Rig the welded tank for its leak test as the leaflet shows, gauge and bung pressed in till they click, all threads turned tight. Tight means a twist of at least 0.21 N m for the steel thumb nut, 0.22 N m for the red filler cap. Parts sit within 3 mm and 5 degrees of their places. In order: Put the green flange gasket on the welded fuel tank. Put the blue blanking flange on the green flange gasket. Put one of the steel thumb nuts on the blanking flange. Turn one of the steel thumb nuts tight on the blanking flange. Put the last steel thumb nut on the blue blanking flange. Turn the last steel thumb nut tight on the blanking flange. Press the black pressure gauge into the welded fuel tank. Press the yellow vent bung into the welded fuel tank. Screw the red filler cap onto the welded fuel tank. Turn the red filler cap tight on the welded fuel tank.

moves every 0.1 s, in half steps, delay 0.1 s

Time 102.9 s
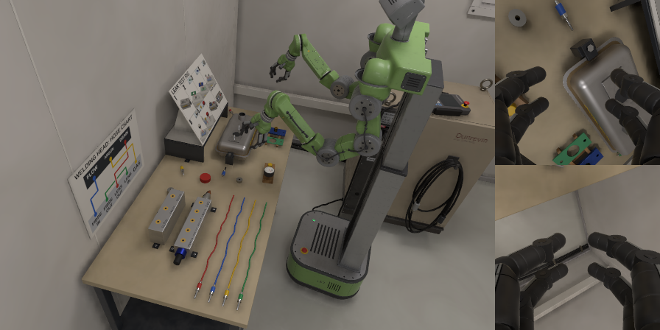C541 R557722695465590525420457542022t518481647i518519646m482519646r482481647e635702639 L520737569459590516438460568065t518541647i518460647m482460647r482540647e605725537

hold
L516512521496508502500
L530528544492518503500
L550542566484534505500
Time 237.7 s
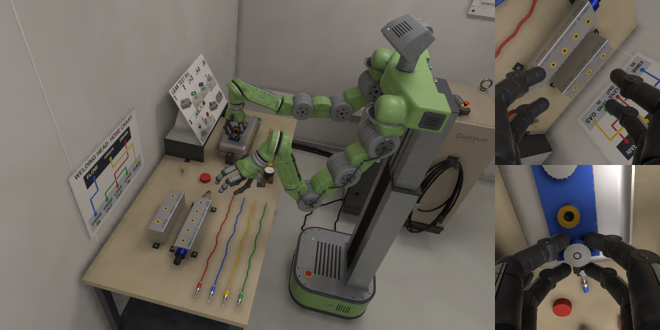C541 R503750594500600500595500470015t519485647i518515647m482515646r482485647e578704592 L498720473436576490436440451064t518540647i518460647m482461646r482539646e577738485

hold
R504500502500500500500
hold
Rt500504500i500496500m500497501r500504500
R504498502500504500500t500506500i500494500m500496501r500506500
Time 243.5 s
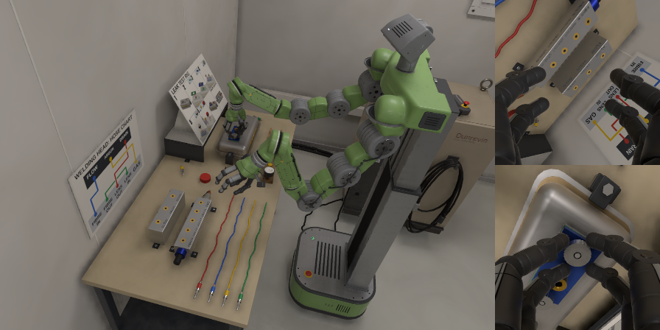C541 R503750595500600500406500465016t518484647i518516646m482516646r482484646e576711592 L498720473436576490436440451064t518540647i518460647m482461646r482539646e577738485

R521466485498494502500t500484500i500516500m500516500r500484500
R538468468498486504500t500485500i500516500m500516500r500484500e527496485 Le498500500
R559484449498464510500e557516479 Le498500498
R575500434497440516500t500495500e581540474
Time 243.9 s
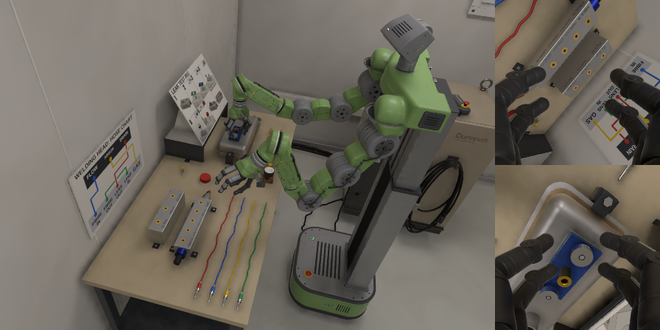C541 R508744588496600498411496454053t518466646i518534646m482534646r482466647e583711589 L498720473436576490436440451064t518540647i518460647m482461646r482539646e577738485

R586516426499418522500i500502500e603554477 Le500496502
R588522424503402530500e613558479
R586528424506392534500e617568484
R584530424512392537500e617572490
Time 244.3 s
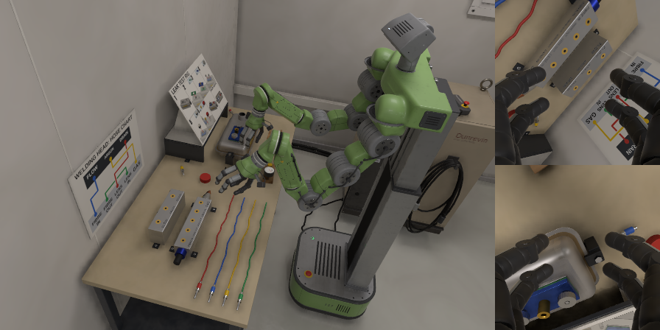C541 R523747574481598493451484414056t518464646i518536646m482536646r482464646e600720585 L499720473436576490436440451064t518540647i518460647m482461646r482539646e577738485

R584538422516396539500e618568494
R586542420520404539500e618566498
R577538430519424531500e600554503
R563534447513454521500e572538505
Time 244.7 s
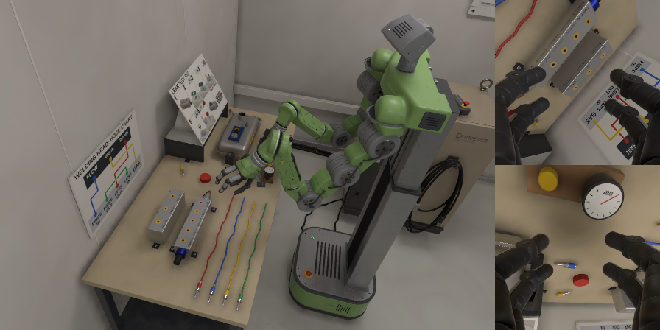C541 R539755558462591485523494403056t518464646i518536646m482536646r482464646e625735583 L499720473436576490436440451064t518540647i518460647m482461646r482539646e576739485

R538526468506478510500 Le504496502
R519518485
R506508496
hold
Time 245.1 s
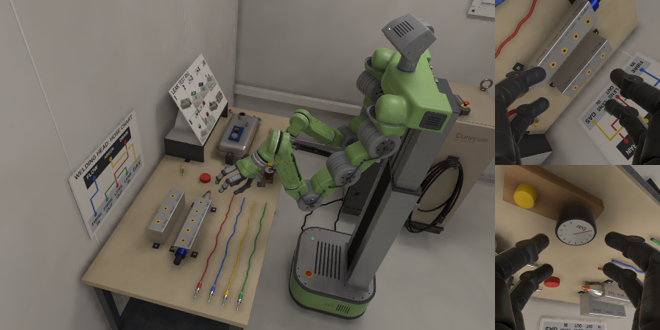C541 R546759551458589483538501407056t518464646i518536646m482536646r482464646e636739584 L499720473436576490436440451064t518540647i518460647m482461646r482539646e576738485

hold
R502498500
hold
R502508502
R504522506
R504532506
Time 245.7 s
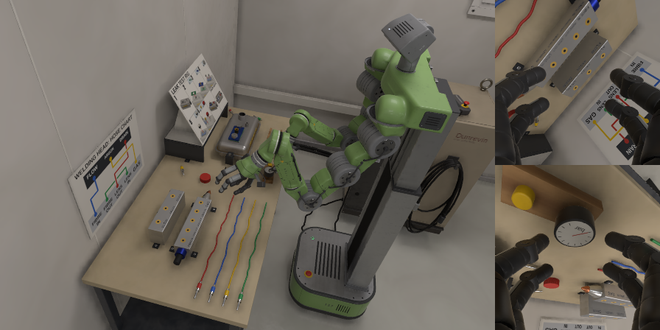C541 R546760551458589483538500407056t518464646i518536646m482536646r482464646e636740584 L499720473436576490436440451064t518540647i518460647m482461646r482539646e576738485

R504536504
R504532502
R504524500
R502514500
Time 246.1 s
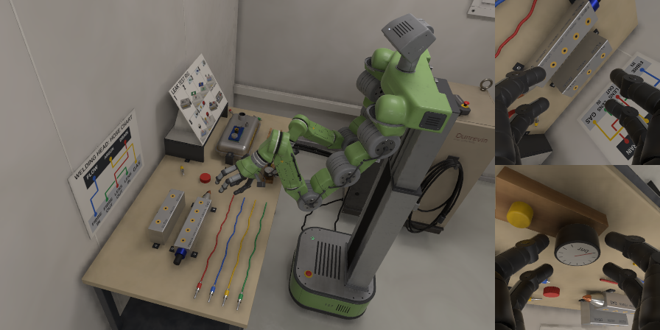C541 R546767552458589483538500407056t518464646i518536646m482536646r482464646e639742585 L499720473436576490436440451064t518540647i518460647m482461646r482539646e576738485

R502508502
R502504502
hold
hold
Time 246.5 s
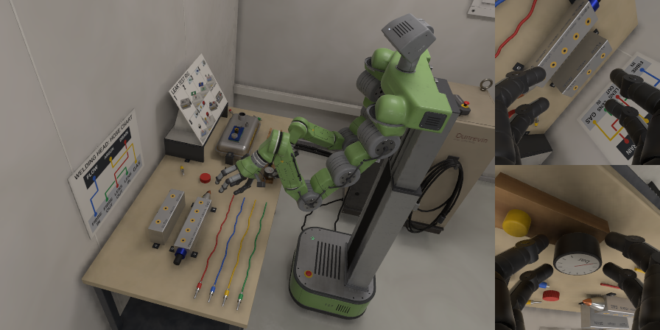C541 R546770552458589483538500407056t518464646i518536646m482536646r482464646e640743585 L499720473436576490436440451064t518540647i518460647m482461646r482539646e576738485

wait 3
R502498500
hold
hold
R502498500
Rt500506500i500494500m500494500r500506500
Rt500512500i500488500m500488500r500512500
Rt500512500i500488500r500512500
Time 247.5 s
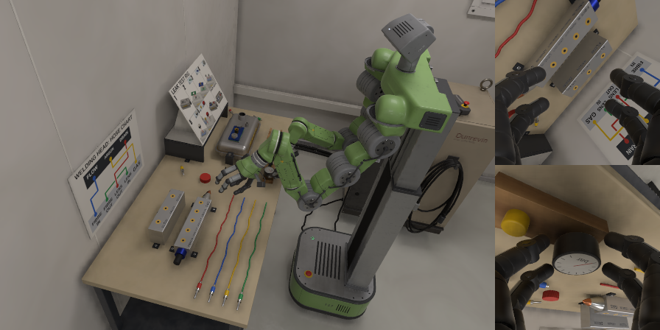C541 R546769552458589483538500407050t518467647i518533647m482533646r482467647e640743585 L499720473436576490436440451064t518540647i518460647m482461646r482539646e576738485

Rt500503499i500495499m500495499r500505499
Rt500513496i500481494m500481494r500519494
Rt500524490i500466485m500466485r500533485
Rt500530487i500459480m500460480r500540480
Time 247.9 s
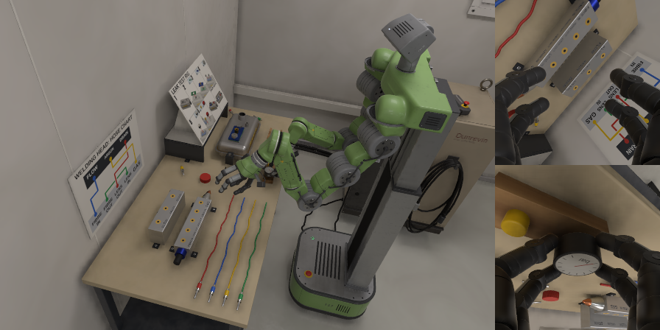C541 R546770552458589483538500407034t518475646i518525646m482524645r482476646e640743585 L499720473436576490436440451064t518540647i518460647m482461646r482539646e576738485

Rt500525489i500465483m500465484r500535483
R502488502t500519493i500472489m500474490r500527489
R502472502
R496458508
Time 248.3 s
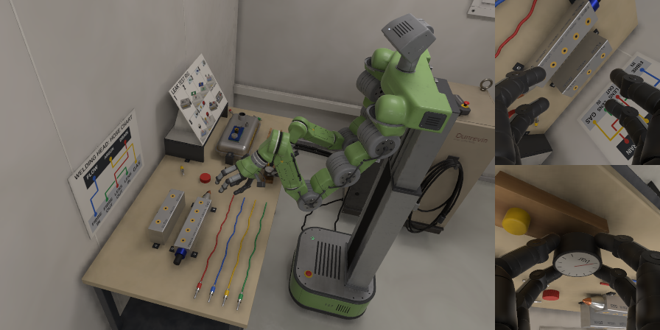C541 R546768552458589483538500407032t519476645i518524646m482524645r482476645e640743585 L499720473436576490436440451064t518540647i518460647m482461646r482539646e576738485

R489454517
R472450539t499522492i500468486m500470488r500531487
R455444562500502500500t499525490i500464483m500466485r500535484
R442442579500504500500t499528488i500461480m500462482r500538481
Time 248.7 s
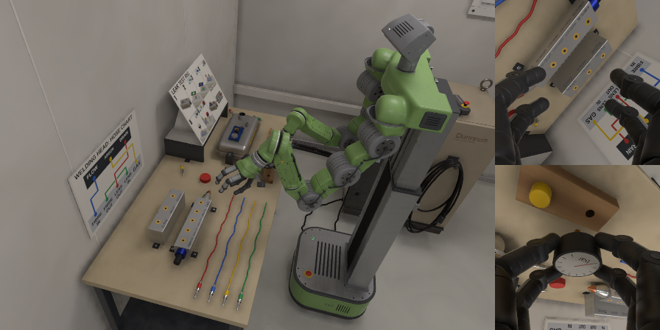C541 R542759557458589483538500407032t519476646i518524646m482524645r482476645e635740585 L499720473436576490436440451064t518540647i518460647m482461646r482539646e576738485

R438444585500506500500
R438450585500506500500
R438452585500508500500
R436454587502508500500
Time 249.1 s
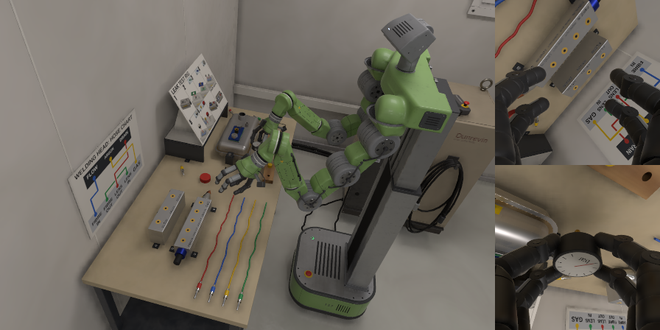C541 R528748575458589484534499406032t519476646i518524646m482524645r482476645e622734587 L498720473436576490436440451064t518540647i518460647m482461646r482539646e577738485

R436454587502508502500
R436456587502506502500
R436460587500506502500
R442468577
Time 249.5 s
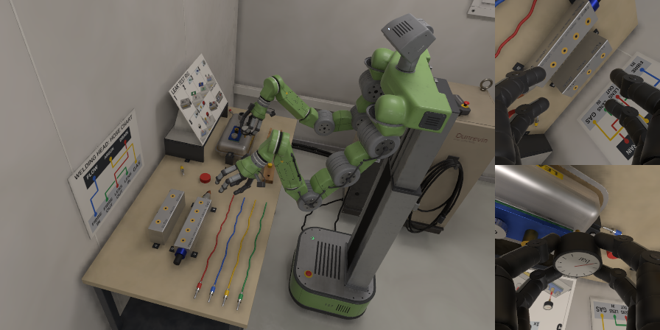C541 R515739593457589486530500405032t519476646i518524646m482524645r482476645e608725593 L499720473436576490436440451064t518540647i518460647m482461646r482539646e577738485

R457478562502504502500
R474490541
R487498521
R496502510
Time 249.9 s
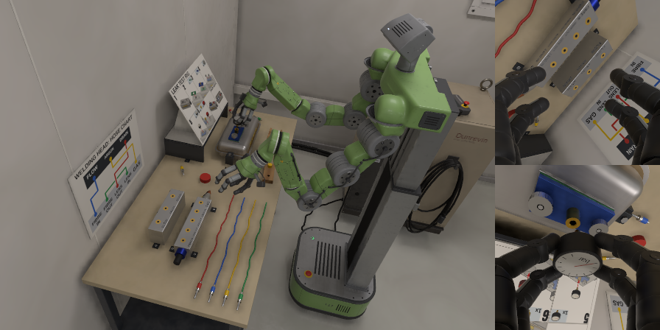C541 R506736605457589487528500404032t519476646i518524646m482524645r482476645e599719599 L498720473436576490436440451064t518540647i518460647m482461646r482539646e577738485

hold
hold
hold
hold
R500502500502498492500
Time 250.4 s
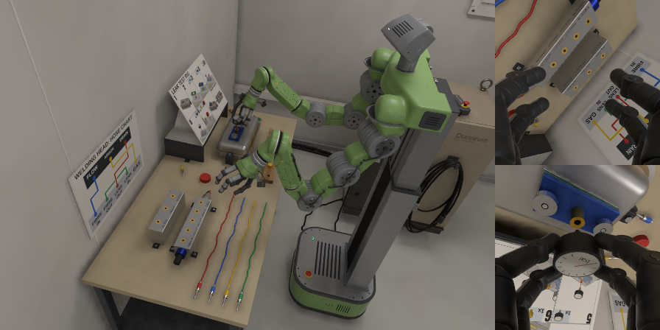C541 R506736605457589488528500404032t519476646i518524646m482524645r482476645e598719600 L499720473436576490436440451064t518540647i518460647m482461646r482539646e577738485

R500506498503496486500
R500508498503498488500t499527488i501461480m501463482r501537482
R502508500502498494500
R502508502
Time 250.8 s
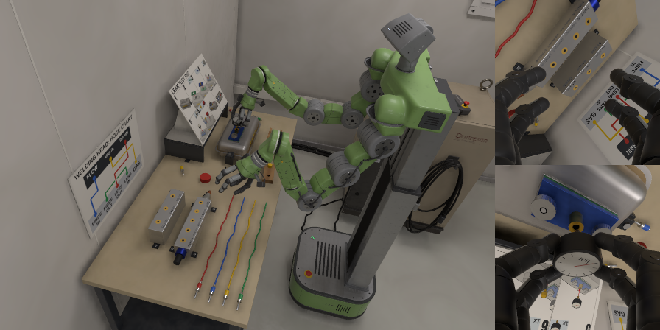C541 R505738605464592489530500404032t519476646i518524646m482524645r482476645e596716599 L498720473436576490436440451064t518540647i518460647m482461646r482539646e577738485

R504510500502500498500
R504512500
R504510500500500500500
hold
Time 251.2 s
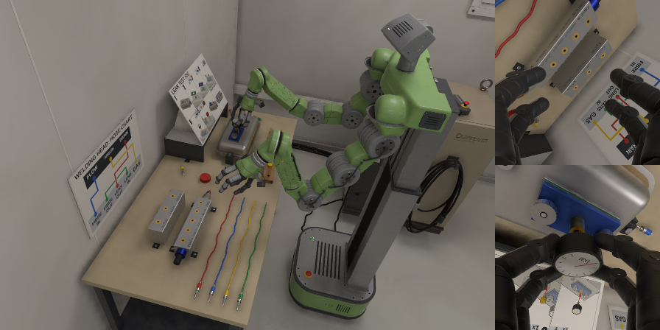C541 R505740605465593490530501404032t519476646i518524646m482524645r482476645e596716599 L499720473436576490436440451064t518540647i518460647m482461646r482539646e577738485

hold
R502498500
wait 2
R504506500
R504512500
